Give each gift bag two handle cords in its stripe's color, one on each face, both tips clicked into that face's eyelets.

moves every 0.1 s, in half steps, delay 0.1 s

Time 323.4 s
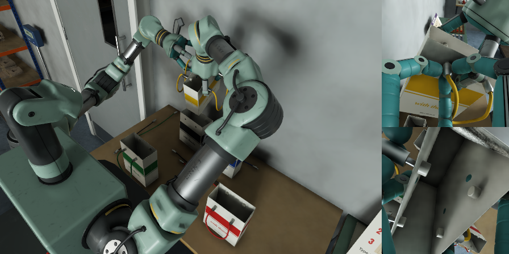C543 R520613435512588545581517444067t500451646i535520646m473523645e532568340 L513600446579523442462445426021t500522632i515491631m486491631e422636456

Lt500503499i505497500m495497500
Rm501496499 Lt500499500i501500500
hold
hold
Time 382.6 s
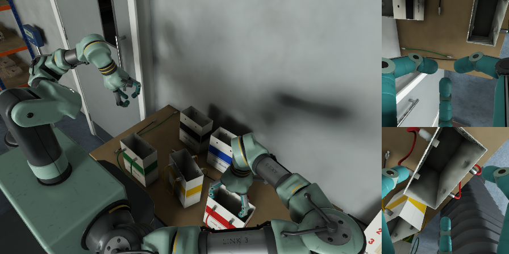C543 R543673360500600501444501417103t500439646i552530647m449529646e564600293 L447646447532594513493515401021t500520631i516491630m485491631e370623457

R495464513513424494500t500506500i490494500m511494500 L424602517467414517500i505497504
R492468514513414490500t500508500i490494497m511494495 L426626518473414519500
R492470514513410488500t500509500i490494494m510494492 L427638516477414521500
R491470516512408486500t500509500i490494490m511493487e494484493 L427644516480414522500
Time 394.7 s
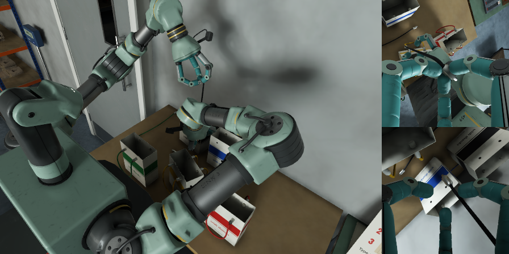C543 R516664418513587547533452581034t500475633i522513633m478513633e547585338 L515604418549582469568442455010t500515633i510492632m491493631e440608446

R499536523t500503500i495498500m505498500
R498526516498500499500t500503500i495498500m505498500
R498514510t500503500i495497500m505497500
Rt500504500i496497500m504497500
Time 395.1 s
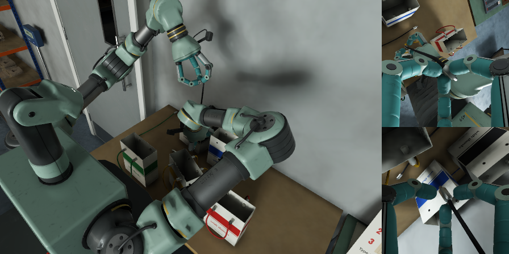C543 R516671422513588545534454582024t500479633i517510633m484510633e546589344 L515604419549582469568442455010t500515633i510492632m491493631e440608446

Rt500504500i495497500m505497500
R499498497t500504500i495497500m505497500
Rt500505500i495497500m505497500
Rt500505500i500500499m500500499
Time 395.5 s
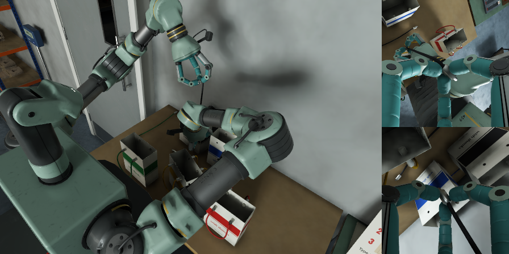C543 R516672423513588545534454582013t500484633i512507633m488507633e546590345 L514604418549582469568442455010t500515633i510492632m491493631e440608446

Rt500502500
Rt500505496i489494492m511494492
Rt500511491i480489484m520489484
Rt500515487i476487478m524487478
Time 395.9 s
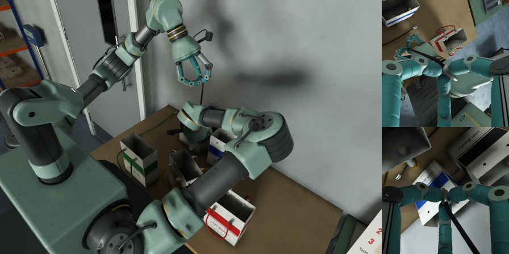C543 R516672423513588545534454582009t500488632i511506632m489506632e546590345 L515604419549582469568442455010t500515633i510492632m491493631e440608446

Ri477488479m523488479
hold
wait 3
L495504502
R499496497500502500500 L490514509
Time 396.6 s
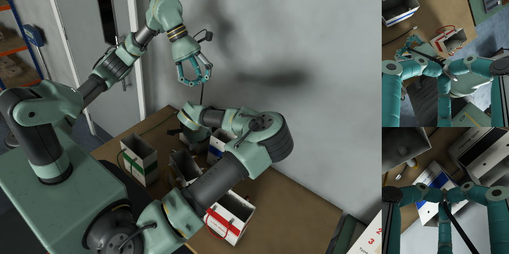C543 R516672423513588545534454582007t500488632i510505632m491505632e546590345 L515604419549582469568442455010t500515633i510492632m491493631e440608446

R501492498500504504500 L481534520503500499500
R501484496503508510500 L473552530504498500500
R505472493506516522500t500516486i477489479 L462574545504498500500
R506458490508526533500 L454588555504498500500e448578537
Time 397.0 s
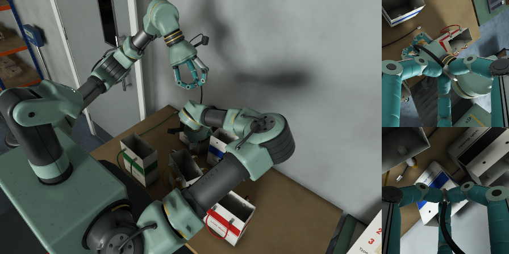C543 R517670423511589545538454581007t500488632i510505632m491505632e547590344 L512610423549582471568443455010t500515633i510492632m491493631e437612448

R512440487510538549500i476487478m524487478 L448600561506498500500e440590536
R517424485510546562500 L447604563506498500500e431592533
R520412482509554575500 L448608561508498501500e427588527
R522406478505558584500 L453606557508498501500
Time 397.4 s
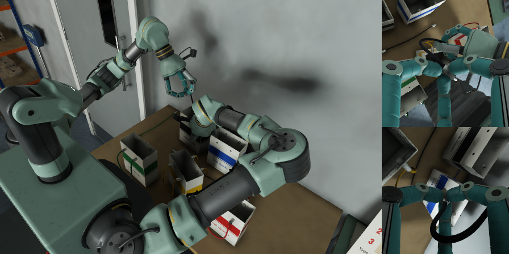C543 R518660421496587549567466566006t500488632i510505632m491504632e554592334 L503628434550583474569444454010t500515633i510492632m491493631e426627455

R522400478499558588500 L467596539511496500500
R523400479494558590500 L486586518513494499500
R523400481489554592500 L510574485518492499500
R523402479484552593500 L534564458522492498500
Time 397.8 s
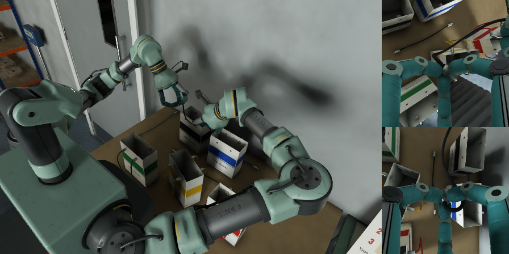C543 R522643418470578555592509537006t500488632i510505632m491504633e561599320 L498645440551584481570447452010t500515633i510492632m491493631e416639458

R522402478480548593500 L559556429529490499500
R522402478475546594500 L576550408531488497500e579500476
R521402480471542594500 L586548392534488496500e591472472
R521404480470538591500 L588548389535488494500e594444469
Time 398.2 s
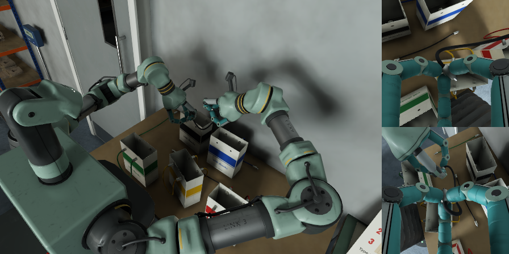C543 R525626415447562558579562506006t500488632i510505632m491504633e565605313 L509655429552585498573455448010t500515633i510492632m491493631e423644455

R516412483468530584500 L586548392535488494500e603430459
R512422486470524574500e503510499 L579546400532488496500i496505497m503504498e607424448
R509438489476516559500e501506503 L570540412527490496500t500498498i500502498m499502499e601430441
R506454491481512546500 L557534428521490496500t500506500i507498500m492498501e586436442
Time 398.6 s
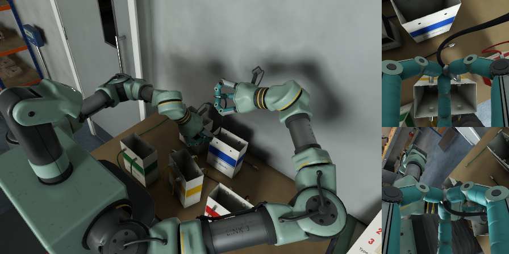C543 R528611412432542560538590480006t500488632i510505632m491504633e566607310 L524664411554582519575464445010t500515633i510492632m491493631e440633448

R501468496488506530500 L541524447517494496500t500511500i512495501m487495501e566450449
R496480499493504517500 L526516463512496496500t500511500i512495501m488494501e546462460
L512508481t500506500m493496501e524472477
L503502493e508480490
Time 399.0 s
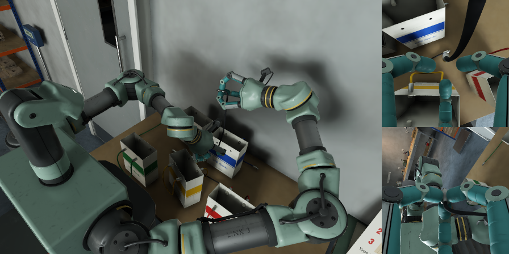C543 R530606411427534560521594472006t500488632i510505632m491504633e566608309 L532668403555578530577468444033t500526633i521488632m479488632e453622439

Li501500500
L496498499
hold
hold
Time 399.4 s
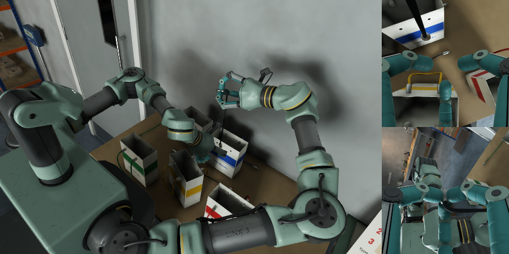C543 R529606411428534560521594472006t500488632i510504632m491504633e566608309 L532669402555578530577468444036t500526633i523487632m478487633e454619438

hold
L496498499
hold
L496498500
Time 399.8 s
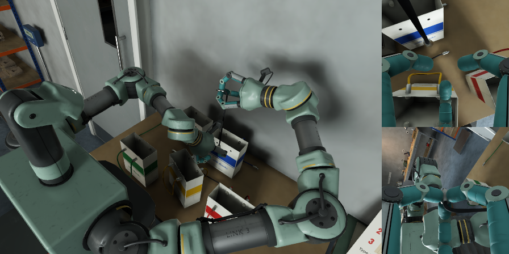C543 R529606411428534560521594472006t500488632i510504632m491504633e566608309 L532669402555578530576468444036t500526633i523487632m478487633e454619438

R494498500 L494498500
L494498500500498500500
hold
hold
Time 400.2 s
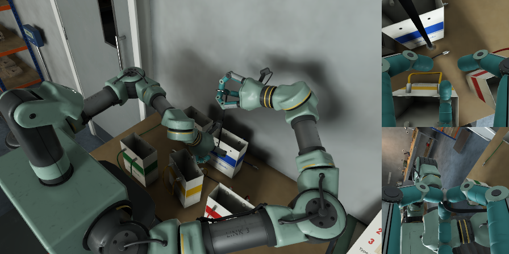C543 R529606411428534560521594472006t500488632i510504632m491504633e566608309 L532669402555578530577468445036t500526633i523487632m478487633e454619438

hold
L491486496e498482499
L481476494e494466500
L464464492497498501500e485456505
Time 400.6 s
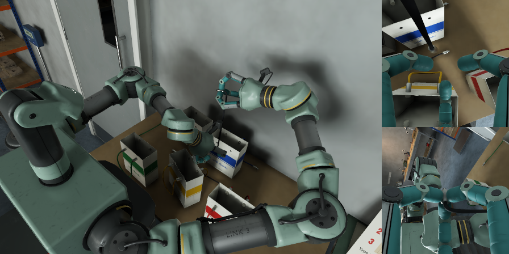C543 R529606411428534560521594472006t500488632i510504632m491504633e566608309 L532668402554578530577468445036t500526633i523487632m478487633e454619437

L449464497493494501500
L433474512485486505500
L416490533475476507500
L399506554468466511500
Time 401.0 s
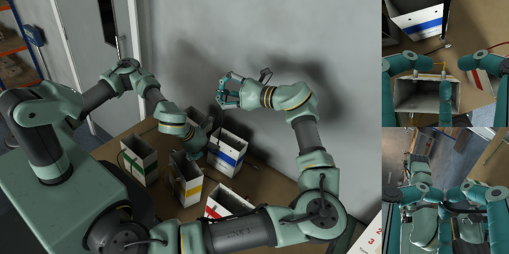C543 R529606411428534560521594472006t500488632i510504632m491504633e566608309 L523663402552581529580466450036t500526633i523487632m478487633e450612439

L384514570462456513500t500504500i503498500m496498500
L378514578460450514500t500508504i511494508m489494508
L380512585460444514500t500514511i517490514m482490514
L388508595461436512500t500525513i522487512m478487512
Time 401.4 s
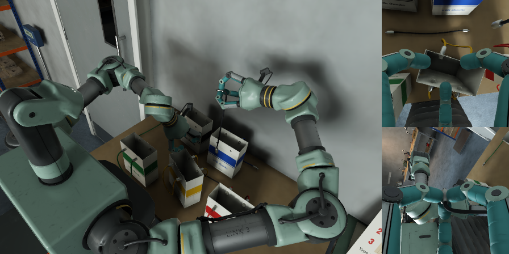C543 R529606412428534560521594472006t500488632i510504632m491504633e566608309 L504666414539590521591465481050t500532636i529484637m471484637e435616450

L397506605462428513500t500525508i523487506m477487506
L405504613465422512500t500527503i520488501m480488501
R496496499 L408504616468420511500i513492500m487492500
L409504619471418512500
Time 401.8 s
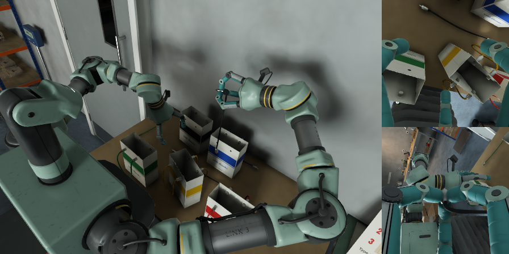C543 R529606411428534560521594472006t500488632i510504632m491504633e566608309 L486667432525596514592472528112t500564647i555468647m444468647e414622458

L408502621473418513500
L409502619475416514500
L410502617479418515500
L415502610483420517500e451506500
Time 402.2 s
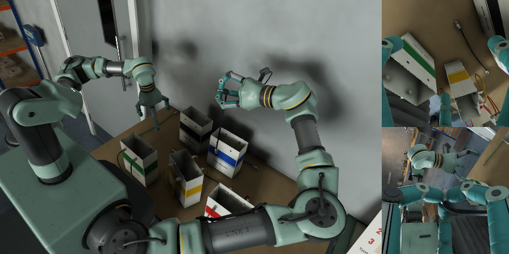C543 R529606412428534560521594472006t500488632i510504632m491504633e566608309 L470668453513599506568487572121t500569647i559466646m441466647e396624461

L422502602487428516500e464500498
L438500579490442513500
L455500557494460510500
L475498529498478506500
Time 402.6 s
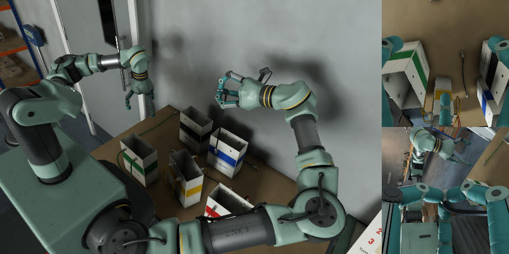C543 R529606412428534560521594472006t500488632i510504632m491504633e566608309 L457669470502600501533499594121t500569647i559466646m441466647e387624460

L488498513
hold
hold
hold
L499498497500500500500
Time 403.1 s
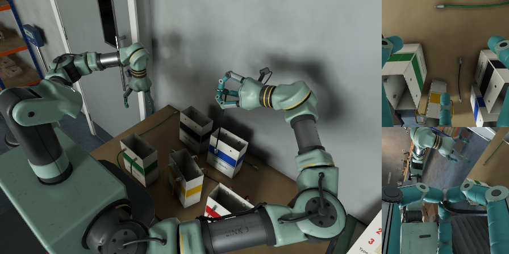C543 R529606412428534560521594472006t500488632i510504633m491504633e566608309 L455669473500600500527500596121t500569647i559466646m441466647e386623460

hold
B499503493
B498508481
B496514464
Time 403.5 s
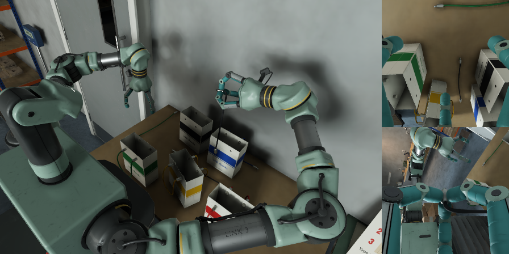C543 R529606411428534561520594472006t500488632i510504633m491504633e565608308 L456669473500600500528500596121t500569647i559466646m441466647e386623460

B495520450
L494498498500500500500 B494525438
B494529430
B493531424
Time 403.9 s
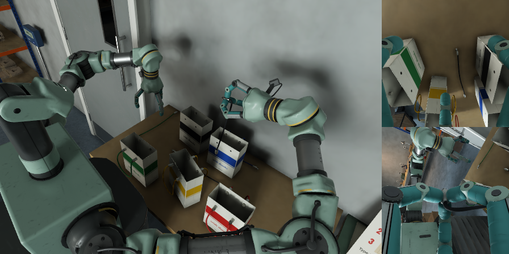C543 R533606399438534571516594469006t500488632i510504633m491504633e555608294 L469669471500600500542500591121t500569647i559466646m441466647e397623468

B493532422
B493531423
B494529429
B494526437
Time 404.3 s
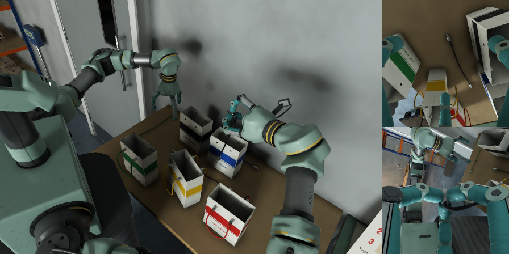C543 R534606382454534582509594466006t500488632i510504633m491504633e534608275 L488669466500600500560500580121t500569647i559466646m441466647e417623478

B495521449
B496515462
L499496497 B498508478
hold
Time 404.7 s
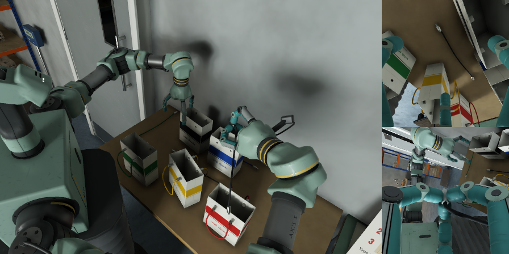C543 R534606372466534588505594465006t500488632i510504633m491504633e517608264 L499669461500600500570500571121t500569647i559466646m441466647e432623483

hold
Rt500517487i475487477m524487477
hold
hold
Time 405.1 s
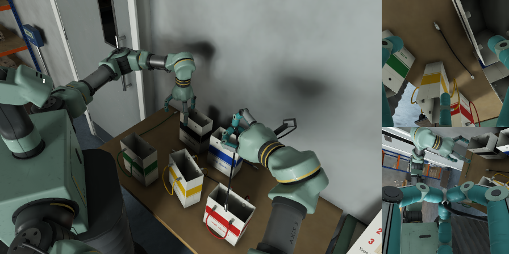C543 R534606370466534588504594466006t500488632i510505633m491505633e516608263 L500669460500600500571500571121t500569647i559466646m441466647e434623483

hold
hold
hold
hold
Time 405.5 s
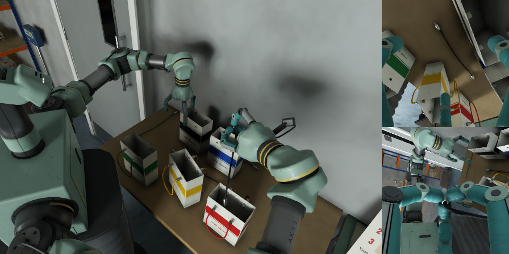C543 R534606371466534588504594465006t500488633i510504633m491504633e516608263 L499669460500600500571500571121t500569647i559466646m441466647e434623483

hold
L506502507
L517506517
L536516538
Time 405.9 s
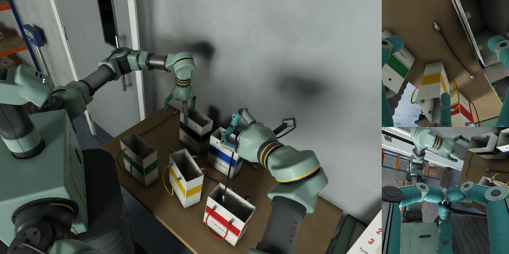C543 R534606371466534588504594466006t500488633i510504633m491504633e516608263 L500670460500600500571500571121t500569647i559466646m441466647e434623483

L554524554
L560528559500502500500
L556524555
L539516537
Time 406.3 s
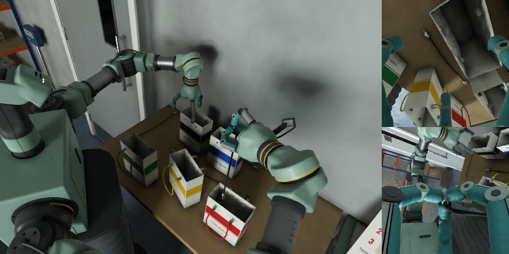C543 R534606371466534588504594465006t500488633i510504633m491504633e516608263 L509674469499600499571501570121t500569647i559466646m441466647e439624480

L522506522
hold
hold
hold
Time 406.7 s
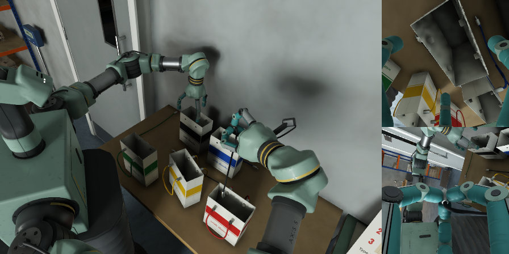C543 R534606371466534588504594465006t500488633i510504633m491504633e516608263 L514676473499600499571501570121t500569647i559466646m441466647e443625478

L498498499
hold
hold
L499502497
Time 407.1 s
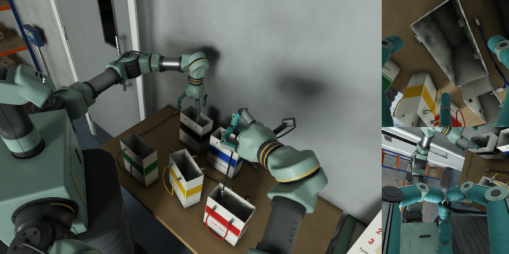C543 R534606371466534588504594466006t500488633i510504633m491504633e516608263 L514676473500600500571500570121t500569647i559466646m441466647e443625478

L500508494
L504518491500502500500
L506528490
L506544491
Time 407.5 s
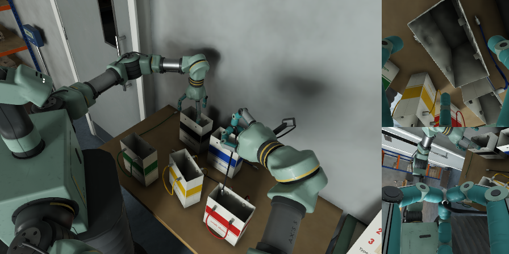C543 R534606371466534588504594465006t500488633i510504633m491504633e516608263 L514678473500600500572500570121t500569647i559466646m441466647e444626478

L502562494t500498500i499501500m501500500
L499576497t500493500i495503500m504502500
L496584499
L496576500t500496500i495503500m504503500
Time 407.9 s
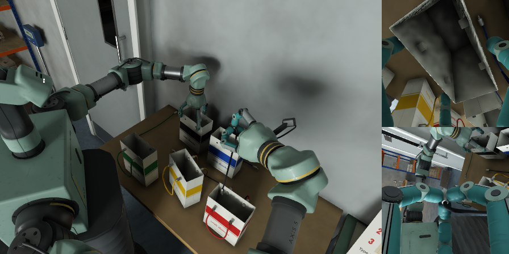C543 R534606371466534588504594466006t500488633i510504633m491504633e516608263 L515689472499600500572501569115t500565647i557467646m443467647e445631477

Rt500517486i475487475 L496560499501500498500i495503500m504503500
L496536499t500499500i495503500m504503500
Lt500498500i495503500m504502500
L498502499t500497500i495503500m504502500
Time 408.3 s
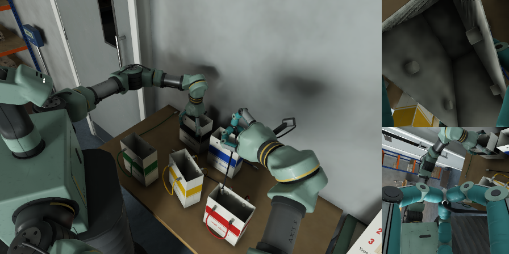C543 R534606371466534588504594465006t500488633i510504633m491504633e516608263 L515699472500600500572500569105t500562647i551471646m447470647e444638477

Lt500496500i495503500m504502500
Lt500501500i499500500m504503500
Lm504503500
Lm504503500
Lm504503500
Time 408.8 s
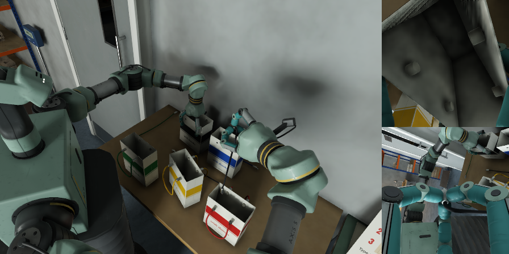C543 R534606371466534588504594466006t500488633i510504633m491504633e516608263 L515699472500600500572500569099t500562646i547472646m452472646e444639477

Lt500497500i499501500m501500500
Lt500492500i494504500m505503500
Lt500488500i489507499m509506499
Lt500486500i486509499m513509499
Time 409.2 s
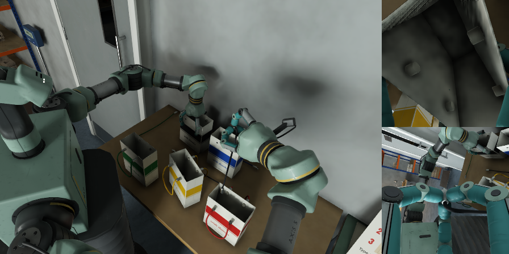C543 R534606371466534588504594465006t500488633i510504633m491504633e516608263 L515699472500600500572500569096t500560646i547472646m454473646e444639477

L496496499i490508499
L496494499t500484499i491509499m510510498
L496482499i494508499m506509499
L498464499i495508499m505509499
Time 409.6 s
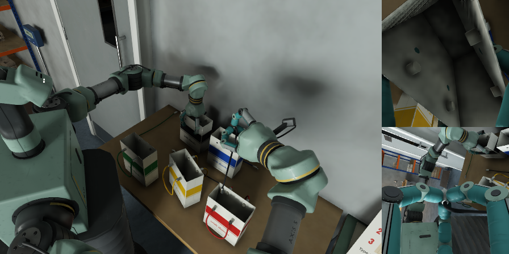C543 R534606371466534588504594465006t500488633i510504633m491504633e516608263 L515699472500600500572500569082t500557646i538475646m462476646e444639477

L498432499
L498402499
L496376499i496508499m504509499
L497360497
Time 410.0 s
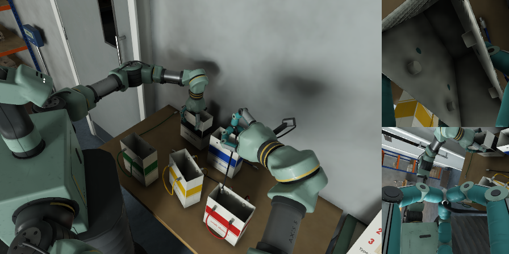C543 R534606371466534588504594465006t500488633i510504633m491504633e516608263 L515690472500600500572500569078t500554646i537477646m463477646e444633477

L497350497
L499346497
L499346491500506500500
L503348482499516497500
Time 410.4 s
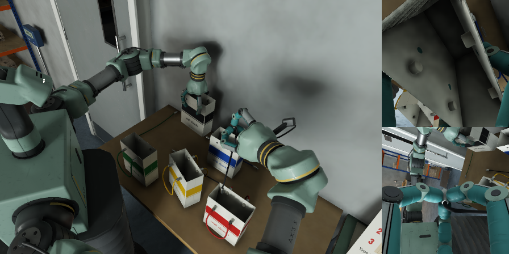C543 R534606371466534588504594466006t500488633i510504633m491504633e516608263 L515666472500600500572500569076t500553646i537478646m463479646e445618476

L507348462500530494500
L512348444501546487500e522414457
L515360426502560484500
L519382415503572482500
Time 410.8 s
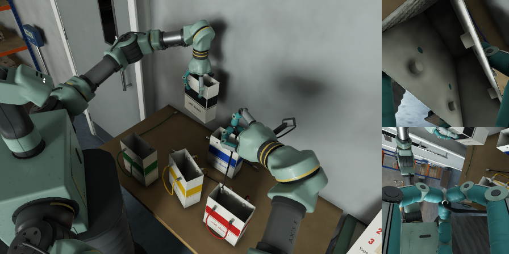C543 R534606371466534588504594465006t500488633i510504633m491504633e516608263 L517640467503600500581497558076t500553646i537479646m463480646e446601471

L519414409506576481500
L521446405508578480500i498506500
L522472408511578478500
L522488408513578479500
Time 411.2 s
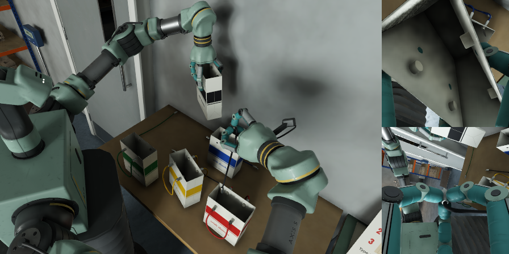C543 R534606370466534588504594466006t500488633i510504633m491504633e516608263 L521623452514599499597486518075t500552646i537479646m463480646e448592465

L521496409515576478500
L520498407517576479500
L520498407518574477500
L520498407520574478500
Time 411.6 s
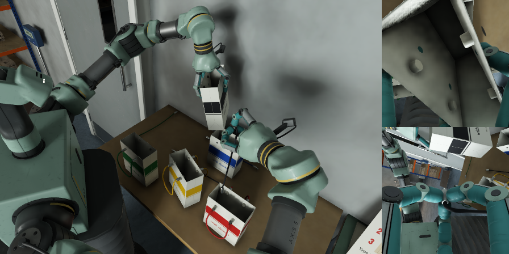C543 R534606371466534588504594465006t500488633i510504633m491504633e516608263 L526622436526597498592475471075t500552646i537479647m463480646e451593464

L520498407522574477500
L519498409526574478500e535510473
L521496409526570478500e536506469
L521492411525562480500e536502463
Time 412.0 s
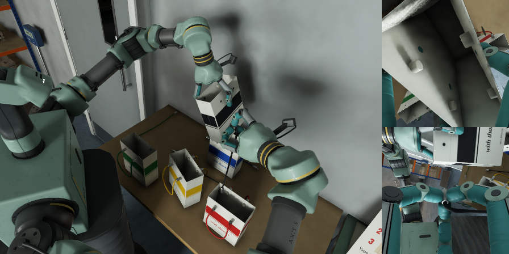C543 R534606370466534588504594466006t500488633i510504633m491504633e516608263 L530622420537593497566471431075t500552646i537479647m463480646e455593460

L521484416521550485500
L519474419515536489500
L519466430509520493500
L518464438
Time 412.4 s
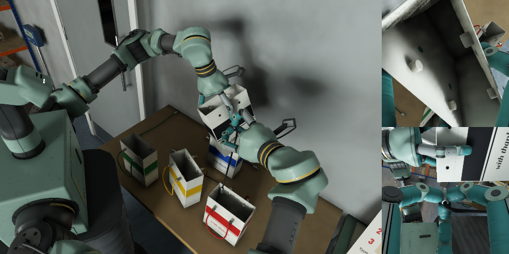C543 R534606370466534588504594466006t500488632i510504633m491504633e516608263 L534620405545589496537477410075t500552646i537479647m463480646e460592453

L513468456t500489500i498505499m503507499
L507476471
L502484486
hold
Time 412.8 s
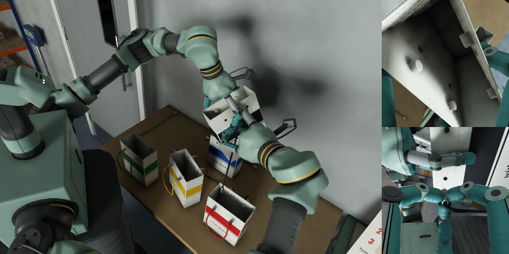C543 R534606370466534588504594466006t500488632i510504633m491504633e516608263 L538615395546589496533479408075t500552647i537479646m463480646e464588445

hold
hold
hold
hold
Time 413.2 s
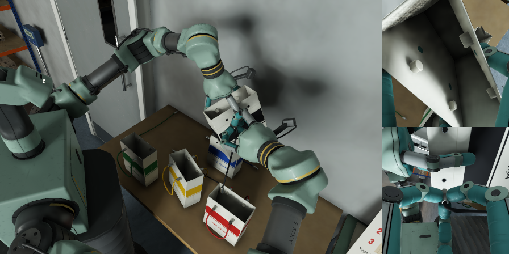C543 R534606370466534588504594466006t500488632i510504633m491504633e516608263 L538614395546589496533478408075t500551647i537479646m463480646e464587444

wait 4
R494498504502500501500
R494500510504500501500
R491504516507502503500
R491506522509502504500
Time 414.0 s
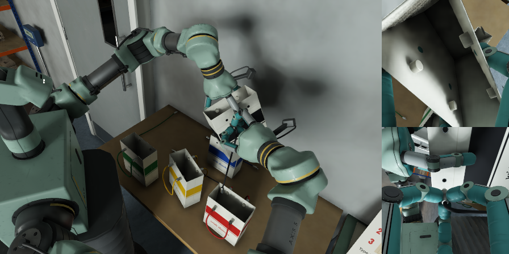C543 R534606371466533588504594466006t500488632i510504633m491504633e516608263 L538614395546589496533478408075t500551647i537479646m463480646e464587444

R490504520510502502500
R491504518
R492500514
R492500514502500501500
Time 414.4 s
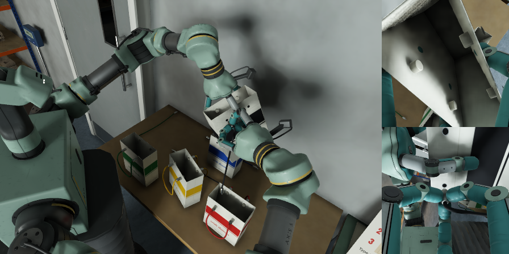C543 R533607374467528590502596471006t500488632i510504633m491504633e517611263 L538614395546589496533478408075t500551647i537479646m463480646e464587444

R491500511
R492500510
hold
hold
